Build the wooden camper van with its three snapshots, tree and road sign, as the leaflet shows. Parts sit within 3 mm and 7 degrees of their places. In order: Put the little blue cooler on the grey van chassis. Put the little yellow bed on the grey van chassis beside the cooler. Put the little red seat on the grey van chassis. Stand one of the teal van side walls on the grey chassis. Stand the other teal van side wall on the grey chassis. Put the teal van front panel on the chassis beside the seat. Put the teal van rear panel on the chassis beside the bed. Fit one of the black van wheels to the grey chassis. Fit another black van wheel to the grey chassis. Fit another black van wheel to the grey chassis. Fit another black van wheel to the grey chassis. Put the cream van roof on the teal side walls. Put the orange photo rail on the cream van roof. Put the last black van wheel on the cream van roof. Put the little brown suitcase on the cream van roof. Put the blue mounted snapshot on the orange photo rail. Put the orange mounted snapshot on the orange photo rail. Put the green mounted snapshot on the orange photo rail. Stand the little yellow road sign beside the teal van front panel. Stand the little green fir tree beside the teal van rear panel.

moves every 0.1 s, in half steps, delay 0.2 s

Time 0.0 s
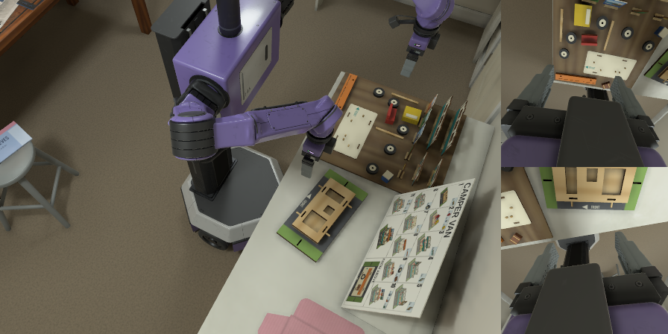C561 R540773403500600500452500412094e468688370 L619760479500600500452500412094e565685541

hold
B500500496
B500500486
B500500472
R499500498 B500500458
L497498495 B500500446
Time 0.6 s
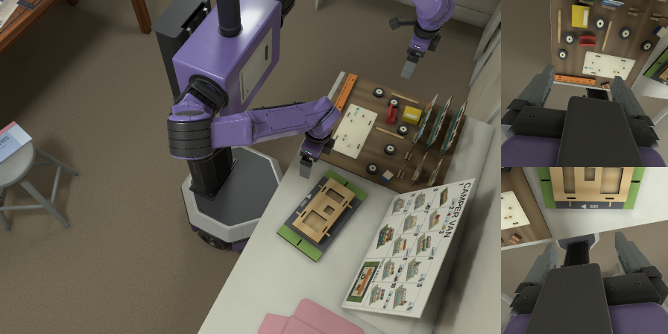C561 R537773401500600500449500414094e464688371 L619760474500600500449500414094e567685537

R497500497 B500500435
L499500496 B500500428
L499500498 B500500423
R498500500 L499500498 B500500421
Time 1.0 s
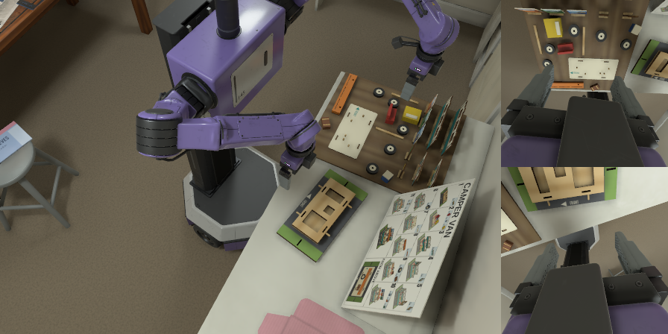C561 R521773390500600500435500424094e444689374 L615760449500600500435500424094e575685520

R498500500 B500500420
B500500424
B500500430
B500500439
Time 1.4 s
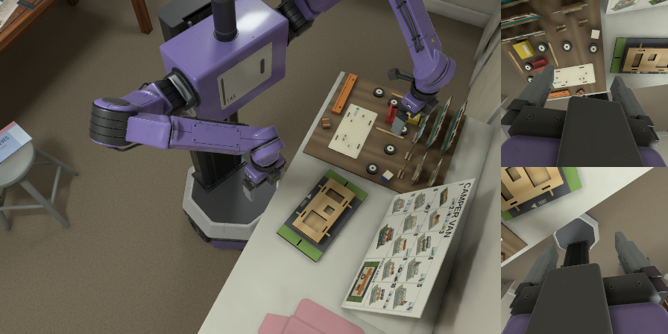C561 R498773382500600500420500440094e420689383 L603760417500600500420500440094e580685496

L501500502 B500500449
B500500461
L503500503 B500500475
R504500501 B500500489
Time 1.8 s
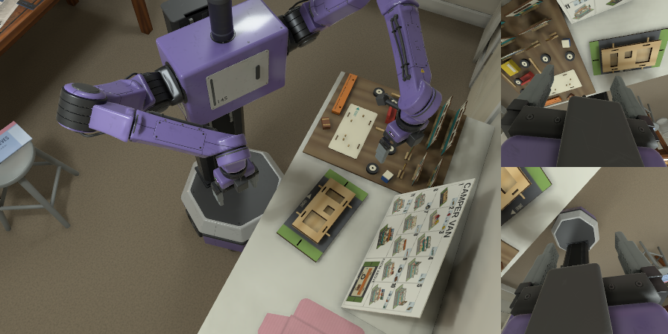C561 R482773379500600500412500453094e405689392 L591760398500600500412500453094e580685479

L503500505
hold
L501500502
hold
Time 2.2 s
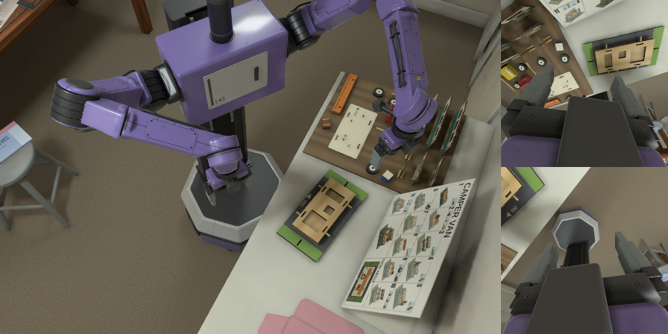C561 R481773379500600500411500455094e403689393 L590760397500600500411500455094e580685477

hold
R488500497 L496508509500498500460
R475500494 L493518519500496500460
R449500488 L489538538500494500461
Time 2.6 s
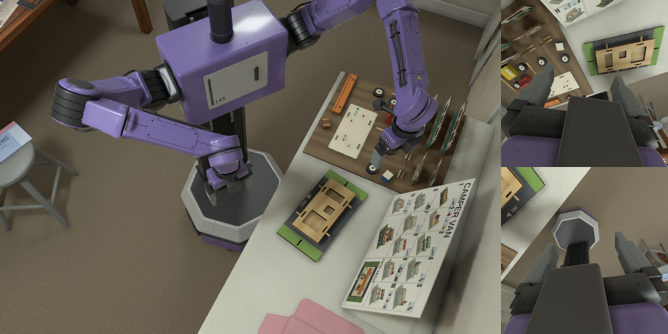C561 R480773379500600500411500455094e403689393 L590760397500600500411500455085e580685478

R424500482e422532514 L485558554500490500500
R399498475e388568512 L486582567500486500500
R382498469e366610509 L492600574500482500500
R372500467e359648511 L508614570500478500500
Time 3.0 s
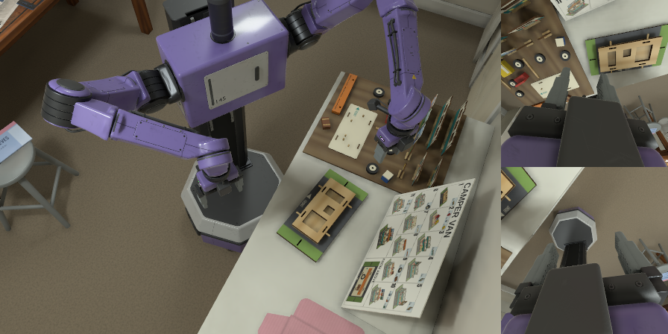C561 R471773376501600500411501455094e392693395 L588768404500600500413500451046e582685483

R368502466e370676520 L525622559500478500500
R368504466e390692531 L547624544500478500500
R369504464e414694541 L563622530500478500500
R367502464e438682551 L573616514500480500500
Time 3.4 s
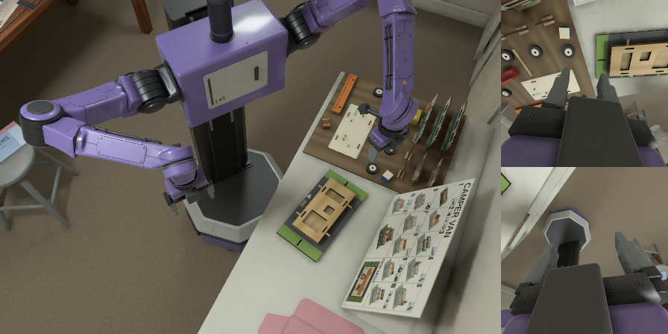C561 R450773371502600500411501455094e370719398 L591787414500600500419500441046e586688485

R365502463e459650558 L573608503500482500500
R362502465e467614568 L563594497500486500500
R362502465e476578566 L547578495
R370500468e479548563 L528556494
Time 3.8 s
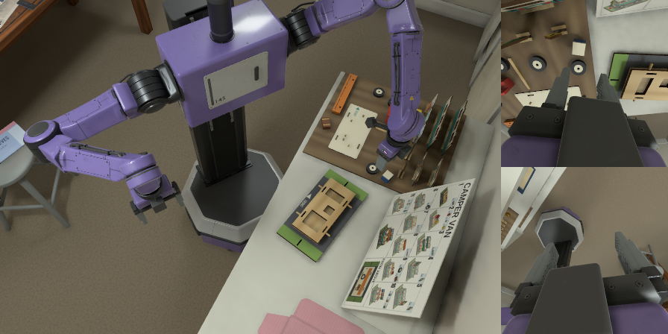C561 R430773365502600500411502454094e362746407 L602804415499600501426500433046e592696479

R385500472e483526552 L514536495499498498500
R411500478e486510540 L507518498
R436500484e492500525 L502508499
R463500491
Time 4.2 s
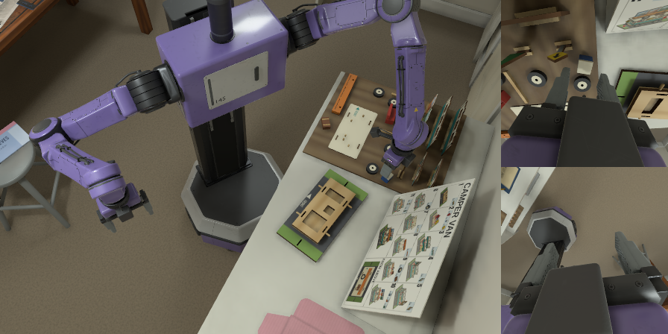C561 R412773360501600500411501455094e358753416 L605812415500600500427500431046e594701476

hold
hold
hold
hold
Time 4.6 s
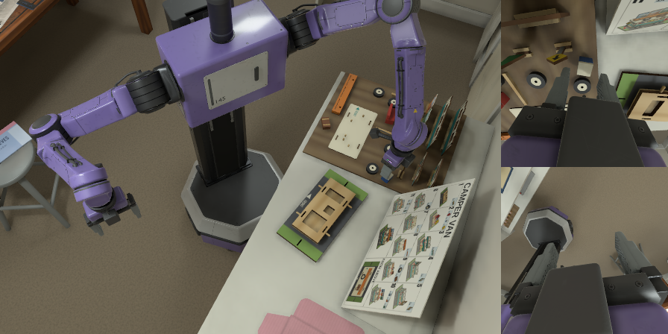C561 R407773359500600500411500455094e358753418 L605812415500600500428500431046e594701476

L500506500
L500512500
L500526498
L500536498
L500542498
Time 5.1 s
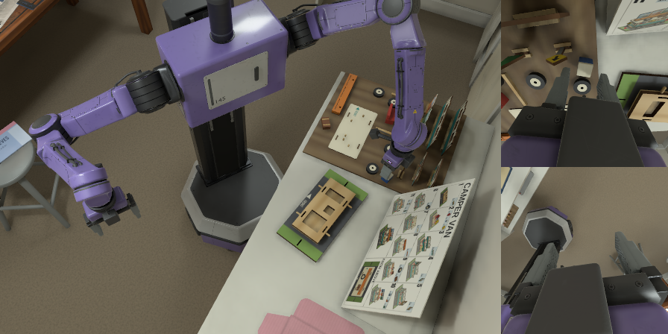C561 R407773359500600500411500455094e358752418 L605814415500600500428500431046e594702475

L500542498
L500534498
L500524500
hold
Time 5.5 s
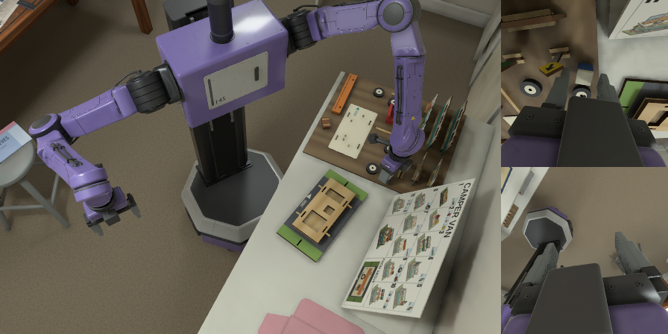C561 R407773359500600500411500455094e358752418 L605820414500600500428500431046e594705471

L500506500500500500460
L500502500500500500460
L500500500500500500460
hold
